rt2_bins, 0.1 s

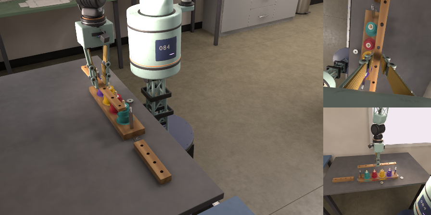R 391 -439 963, 1 -2 -100, 5 -100 2, 27. Base. Camera 1492 -730 1574, -74 38 -56, 46 89 -1

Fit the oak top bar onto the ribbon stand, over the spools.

0 127 138 127 128 128 127 254 128 128 128
